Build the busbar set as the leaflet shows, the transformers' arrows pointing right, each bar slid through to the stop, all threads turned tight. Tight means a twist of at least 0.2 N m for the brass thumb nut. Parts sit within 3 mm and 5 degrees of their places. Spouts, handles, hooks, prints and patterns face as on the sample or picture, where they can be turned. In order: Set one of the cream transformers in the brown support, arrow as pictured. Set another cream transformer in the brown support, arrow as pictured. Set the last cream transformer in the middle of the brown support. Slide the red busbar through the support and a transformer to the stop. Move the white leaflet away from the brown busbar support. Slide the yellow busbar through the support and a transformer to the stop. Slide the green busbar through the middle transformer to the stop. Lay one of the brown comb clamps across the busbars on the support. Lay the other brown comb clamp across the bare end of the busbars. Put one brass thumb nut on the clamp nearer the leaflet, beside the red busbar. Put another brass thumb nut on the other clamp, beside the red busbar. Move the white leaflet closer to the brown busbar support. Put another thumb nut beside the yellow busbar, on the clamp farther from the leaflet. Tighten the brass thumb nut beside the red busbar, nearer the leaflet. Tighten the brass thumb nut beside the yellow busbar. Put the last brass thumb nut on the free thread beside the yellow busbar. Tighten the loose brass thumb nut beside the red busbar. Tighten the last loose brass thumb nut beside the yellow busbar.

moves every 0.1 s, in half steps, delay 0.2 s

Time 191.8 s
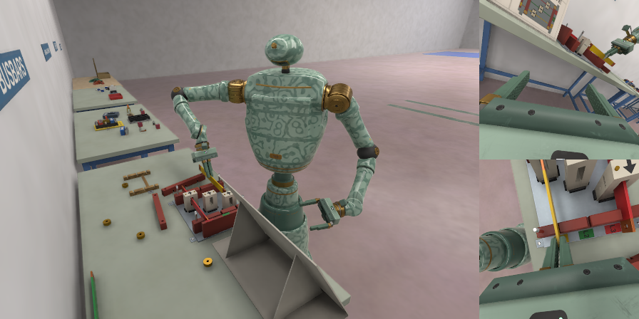C526 R462656520522589461413500450004e420576599 L565680477402507483482468593110e650633535

R508506485
R512502482
R514498482
R515498477
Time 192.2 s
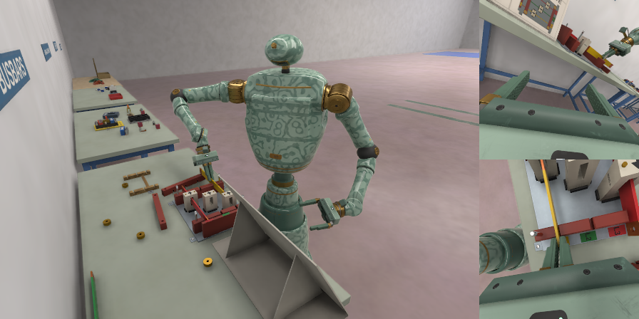C526 R463658517522589461413500450004e419577594 L565680477402507483481468593110e650633535

R517498471
R523498463498500499500
R528498457
R521498463498500499500
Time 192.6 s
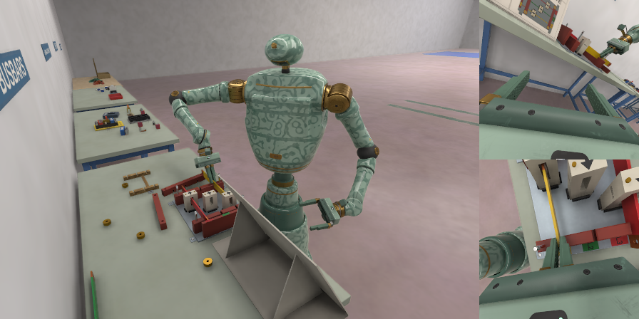C526 R467658511522589461413500450004e419579586 L565680477402507483481468593110e650633535

R514498476
R508498490
R501498498498500499500
hold
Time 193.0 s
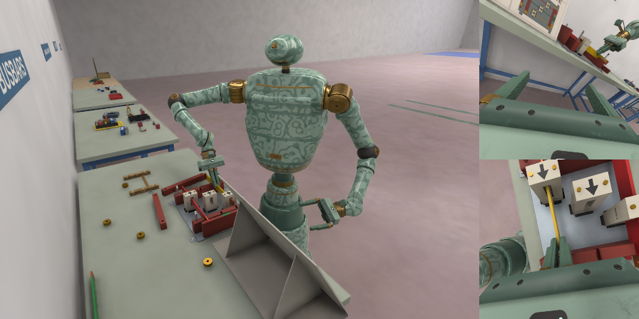C526 R471658504523589460413500450004e420580580 L565680476402507483481468593110e650634535

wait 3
R500500500
hold
hold
R503500497
R506500490498498499500
R512500482
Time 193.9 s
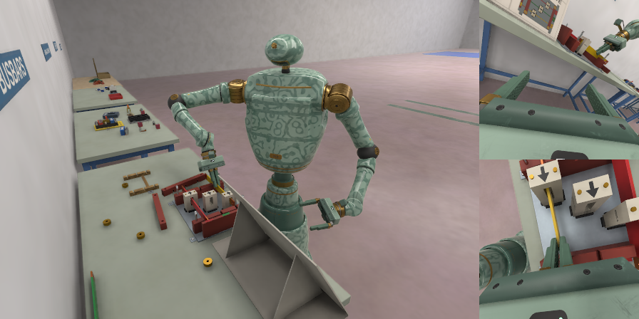C526 R471658504523589460413500450004e420580580 L565680477402507483482468593110e650633535

R516502473
R520502468500500500500
R523502463
R522502465e511502458
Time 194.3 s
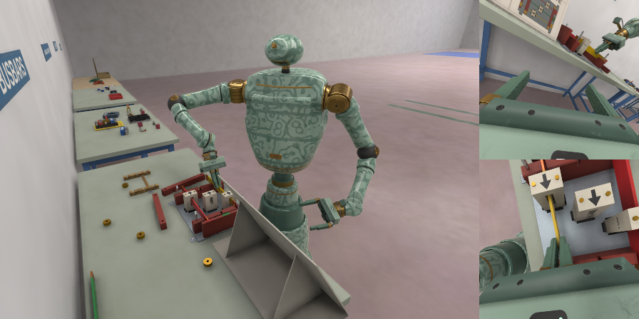C526 R473658500523589461414500450004e421581573 L565680477402507483482468593110e650633535

R517502471e511500464
R513502478e510506475
R508502485
hold
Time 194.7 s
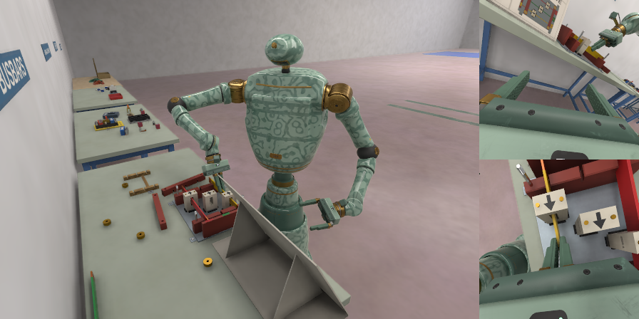C526 R477658493523589461413500450005e422581565 L565680477402507483482468593110e650633535

hold
hold
R508504490500500500514
hold
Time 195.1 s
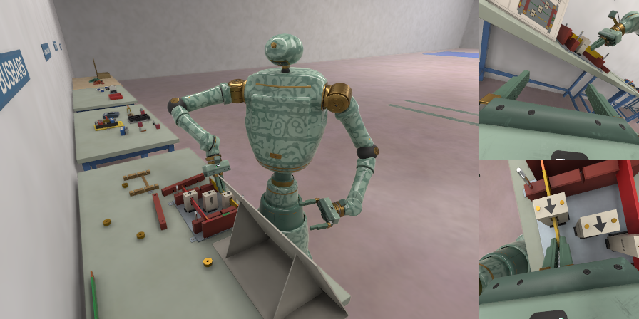C526 R477658493523589461413500450004e423582565 L565680477402507483482468593110e650633535

hold
hold
R495492505
R492482510
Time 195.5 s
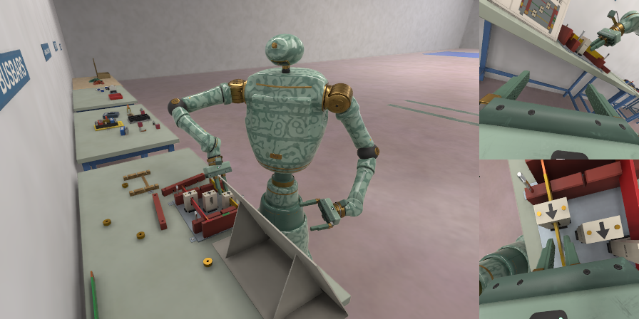C526 R479659491523589461414500450018e423582563 L565680476402507483481468593110e650633535

R492464510
R497446505500502500500
R487430499499504502500
R468420496497506505500
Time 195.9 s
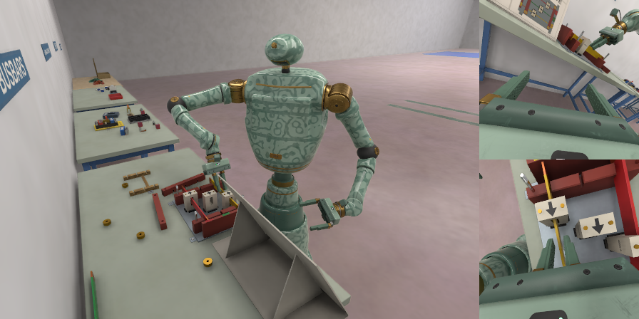C526 R477653493523589461413500450018e422578567 L565680476402507483482468593110e650633535

R441428495497508505506
R415450494497510505500
R400476491498510507500
R394498491498508507500
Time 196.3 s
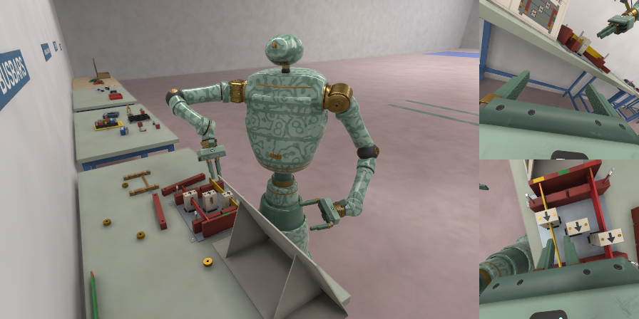C526 R468637492518589458411496455024e419571575 L565680477402507483482468593110e650633535

R394510489498508507500e497496528
R394518491498510507500e498500523
R394522491498510507500e499504513
R397526492498510507500
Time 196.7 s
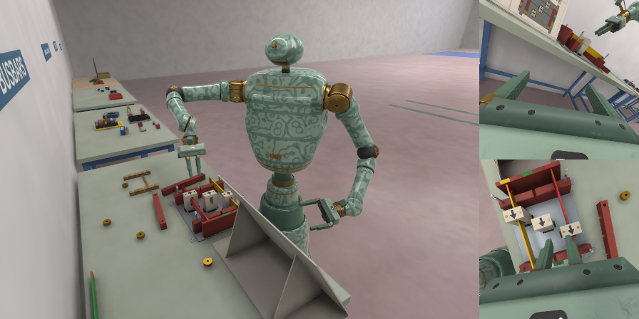C526 R444637490511589455408491461024e419570582 L565680477402507483482468593110e650633535

R407524492498510507500
R422520494497508505500
R443516497497506505500
R464510497
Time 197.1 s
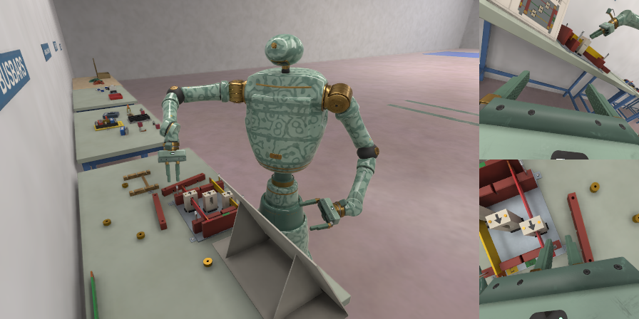C526 R423643489504589454406487468024e419572583 L565680477402507483481468593110e650633535

R481504497
R494500500
hold
hold
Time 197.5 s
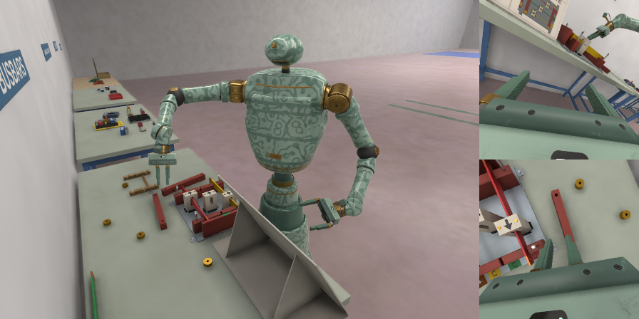C526 R415645488501588453406485470024e419573582 L565680477402507483482468593110e650633535

hold
hold
hold
B502500504
B506500512
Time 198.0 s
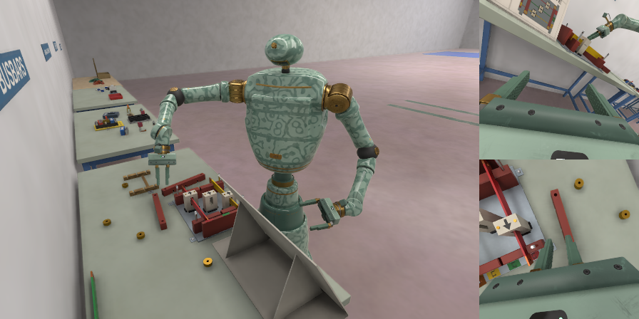C526 R415645488501588453406485470024e419573583 L565680477402507483482468593110e650633535

R499500498 B511500520
B516500527
B520500535
B522500541
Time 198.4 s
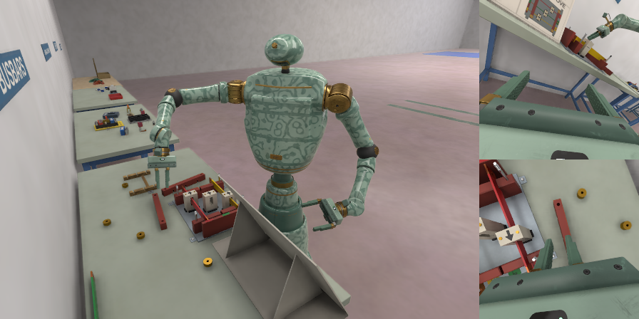C526 R418645476504588453408485465024e416573571 L568680473403507477476468592110e650633537

B525500547
B528500551
B530501555
B531501557
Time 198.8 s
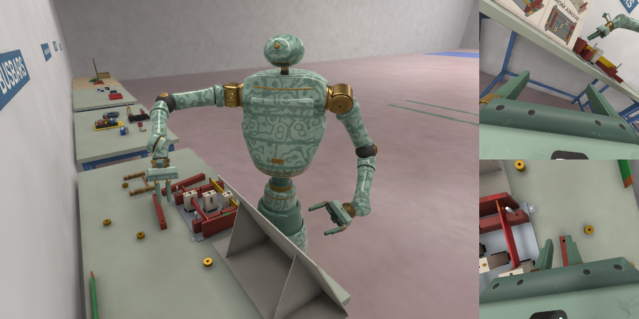C526 R429645448510588454414485452024e413573540 L578680466407507464463468587110e649633540

B532501558
B532501557
B531501557
B530500554
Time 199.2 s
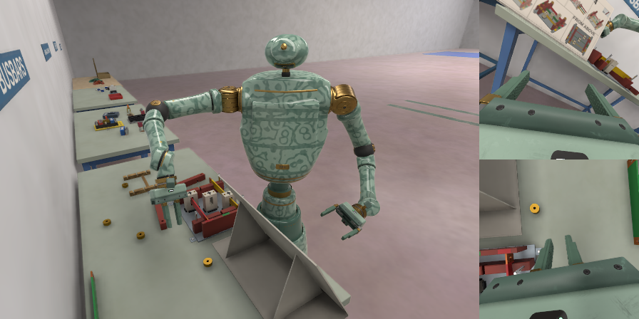C526 R448645414519588457424485437024e416573502 L591680458415507448449468580110e648633544

B528500551
B525500546
B522500540
B518500533
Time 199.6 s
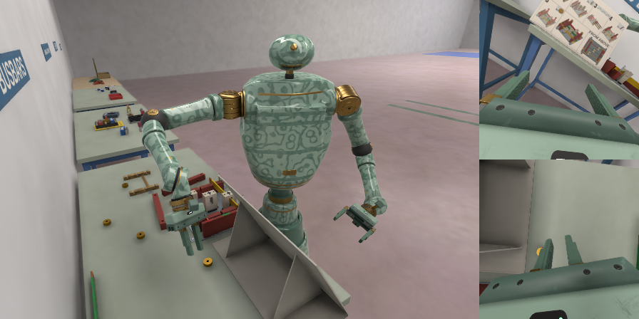C526 R470645387525588460435485426024e424573469 L604680453424508435437468570110e647633547

B515500527
B511500519
B506500511
hold
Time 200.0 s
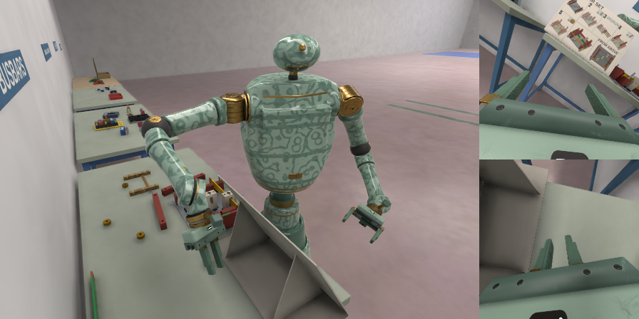C526 R483645374528588462441485421024e431573452 L611680451430507429431468565110e646633549

hold
hold
hold
hold
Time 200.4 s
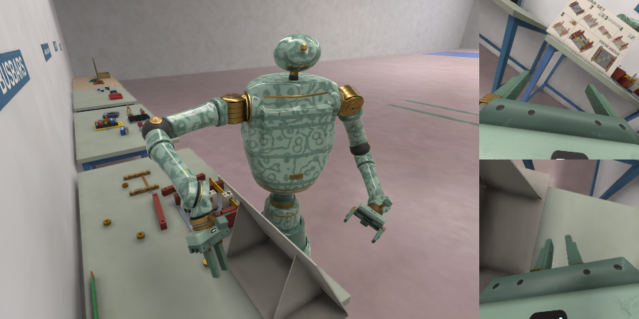C526 R484645373529588462442485420024e431573451 L612680452431507428430468564110e646633549

hold
hold
R492500500
R479502499498502501500
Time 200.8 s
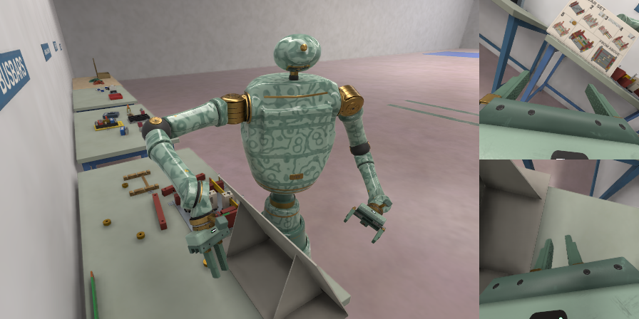C526 R484645373529588462442485420024e431573451 L612680452431507428430468564110e646633549

R461506500497506503500
R444510500495508503500
R425514499495510503500
R409514500493514506500
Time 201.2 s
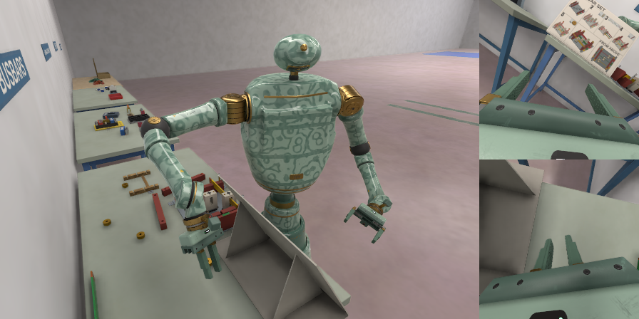C526 R476646373526588459439482423024e428573455 L612680452431507428430468564110e646633549

R400514498491516506500
R399516500493514506500
R399516500494514508500
R400518498494514508500
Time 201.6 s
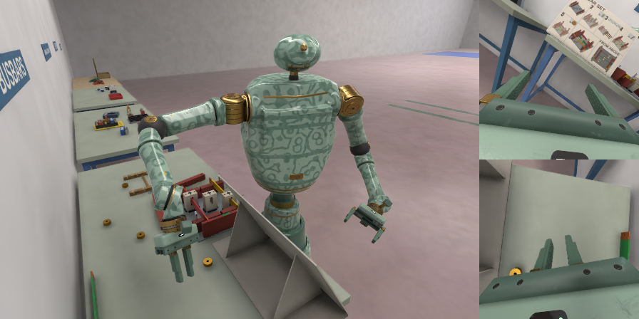C526 R454650373518586453432476431024e424574462 L612680452431507428430468564110e646633549

R400516498492514508500
R398516498492514508500
R397516501494514508500
R399516500494516508500
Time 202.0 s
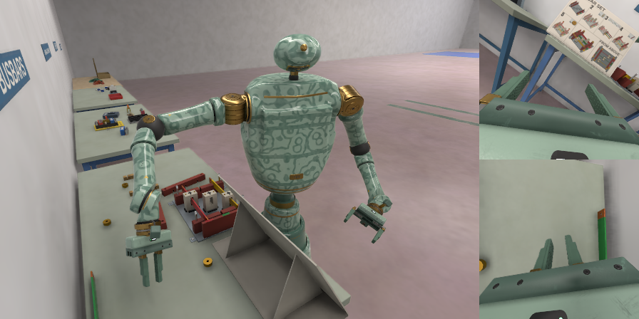C526 R432654373507584447427468440024e422575467 L612680452431507428430468564110e646633549

R401516500494516508500
R404514499494514508500
R419512499496510507500
R436510501496508507500e505508488
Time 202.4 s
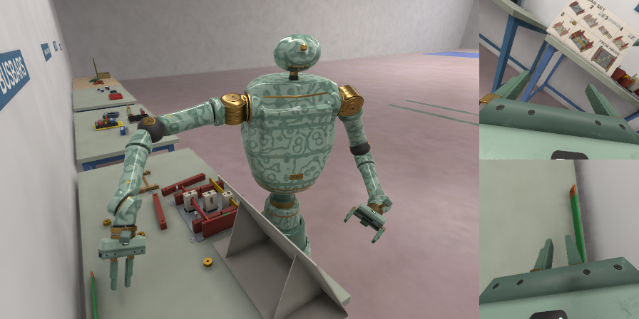C526 R410657373496582443422462450024e422577467 L612680452431507428430468564110e646633549

R454506500497508505500e506502490
R473502499
hold
R498500501
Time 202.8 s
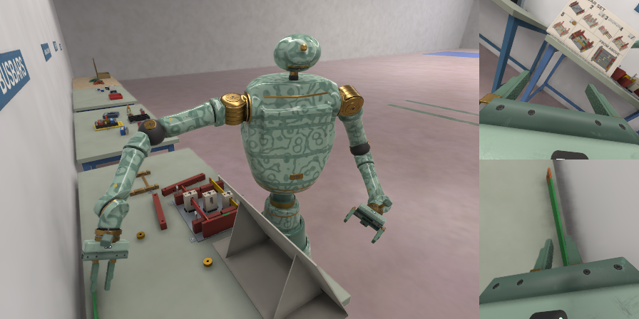C526 R399659373491581442421458455024e423578465 L612680452431507428430468564110e646633549

hold
hold
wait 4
R498508499
R491518498
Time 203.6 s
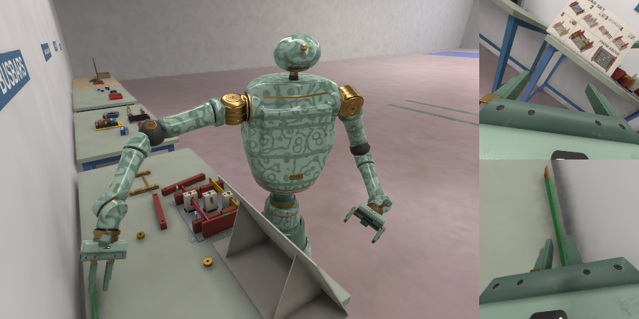C526 R399659373490581442421458455024e423579465 L612680452431507428430468564110e646633549

R486530495
R483536492
R486532493
R491522496
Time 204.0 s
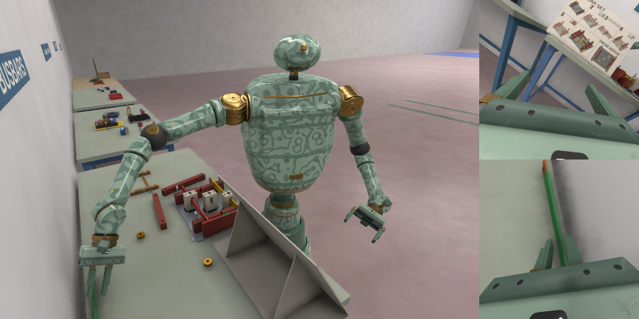C526 R396665372491581442421458454024e426584461 L612680452431507428430468564110e646633549

hold
hold
R498500501
R498500501500502500475
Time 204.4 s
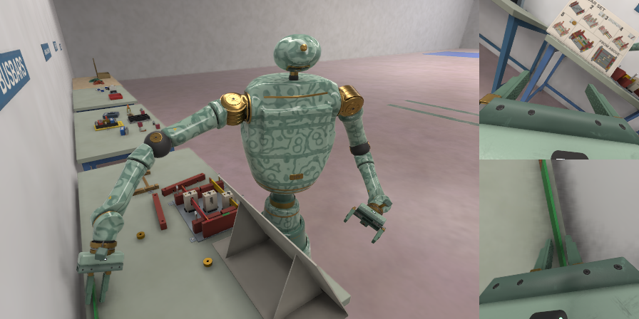C526 R395668371491581442421458455024e428587459 L612680452431507428430468564110e646633549

hold
hold
hold
hold
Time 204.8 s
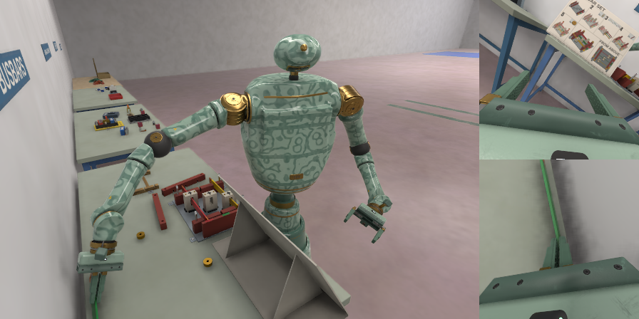C526 R395668371490581442421458455004e428587459 L612680452431507428430468564110e646633549

hold
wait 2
R498496501
hold
hold
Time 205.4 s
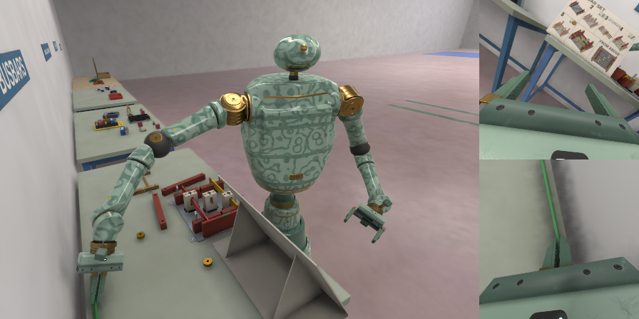C526 R395668371490581442421458455004e428587459 L612680452431507428430468564110e646633549

R501496502498500501500
hold
hold
R502486499
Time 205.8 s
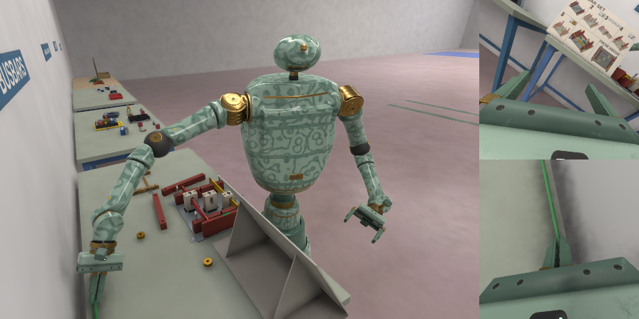C526 R395668371490581442421458455004e428587460 L612680451431507428430468564110e646633549

R502474501500500500500
R515460510501494498500
R534448520502490493500
R558442532504486493500
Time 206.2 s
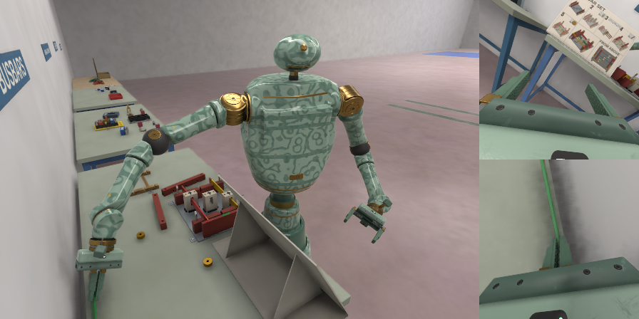C526 R396663372491581443422459453004e425583462 L612680451431508428430468564110e646633549

R579442541504482491500
R589446547505478488500
R589450547506478490500
R579458541506482492500
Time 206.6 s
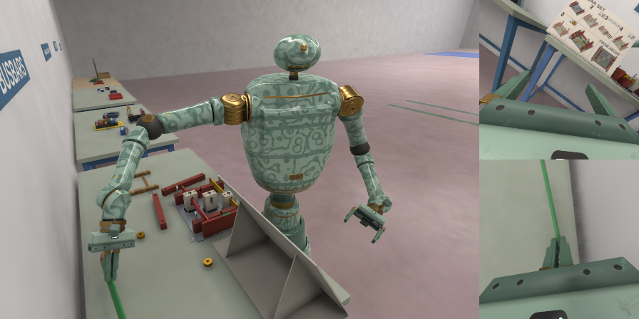C526 R411652380504584446426466442004e418574474 L612680452431507428430468564110e646633549

R565466534504486493500
R547476523502490493500
R529484515503494495500
R514492507501496498500
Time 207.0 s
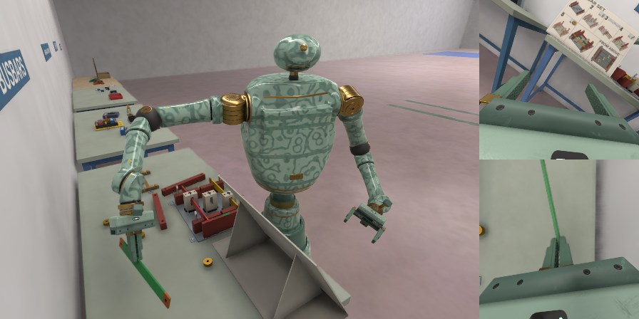C526 R425645387513585450432471433004e416571482 L612680452431507428430468564110e646633549

R505496503
hold
hold
hold
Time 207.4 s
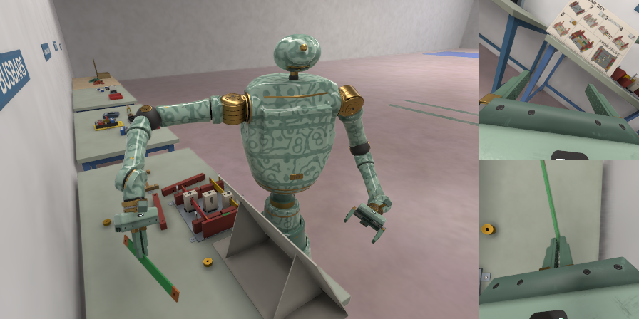C526 R427644388515586451433472431004e416571483 L612680452431507428430468564110e646633549

hold
R502498499498500499500
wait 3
B499500497
B497500490
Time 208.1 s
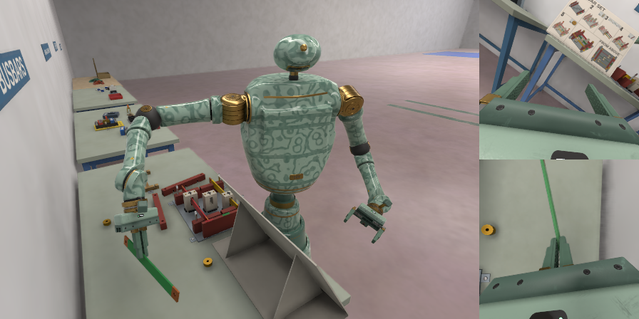C526 R427644388515585450432472432004e416571482 L612680452431507428430468564110e646633549

B494500479
B490500467
B486501456
B484501447
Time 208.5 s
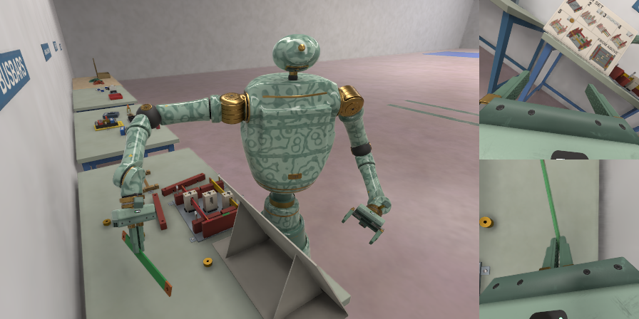C526 R419645398512586450428472436004e413571493 L607680450426508433435468568110e647633546

B482501440
B480502434
B478502429
B477502424
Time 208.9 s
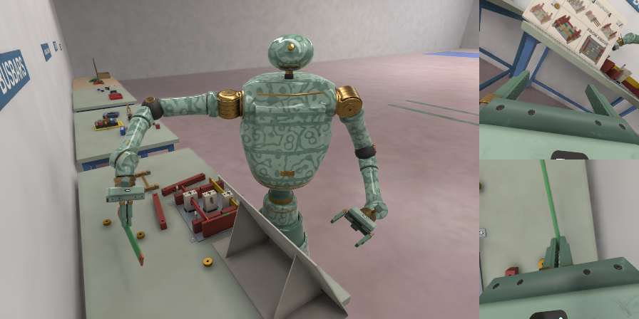C526 R398645432503585448418472450004e409571526 L592680449415508447448468579110e648633536

B477502424
B478502425
B478502427
B479501430
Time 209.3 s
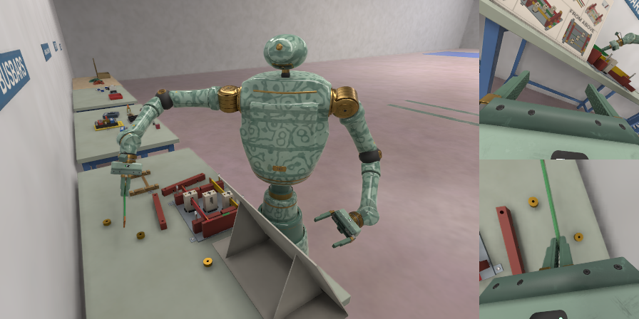C526 R380644480491585449409472470004e413571569 L573680451405507469468468589110e648633522

B481501436
B483501443
B485501451
B488501461
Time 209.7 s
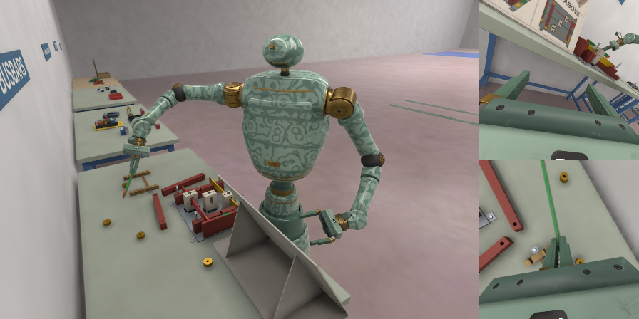C526 R374644524481585452405472489004e424571604 L557680457401508488486468594110e645633511

B491500472
B495500483
hold
hold
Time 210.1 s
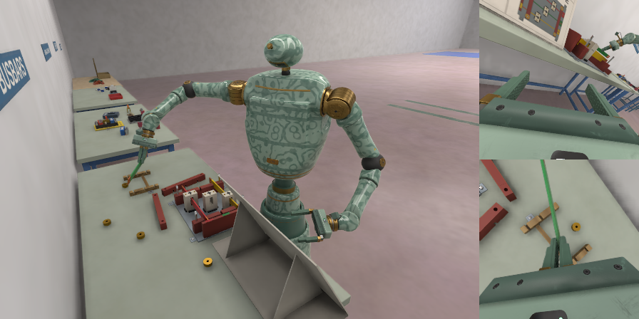C526 R374644544476585454404472498004e432571619 L550680461400507497495468595110e643633506

hold
hold
R502496501
R506494492500498500500
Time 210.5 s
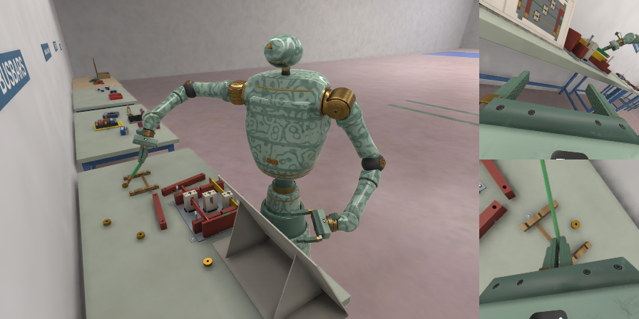C526 R374644544476585454404472498004e432571619 L550680460400507497495468595110e643633506

R514492482499496498500
R528486466499492496500
R546480455498488494500
R565476448500484492500
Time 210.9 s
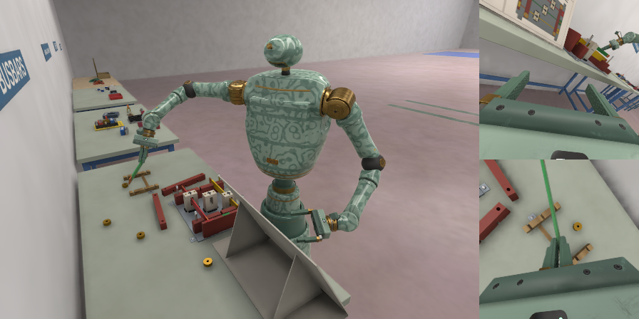C526 R377643540479586454404474495004e431571618 L550680460400508497495468595110e643633506

R583474447499482490500
R596476456499482490500
R603478468501482487500
R609480483501480487500
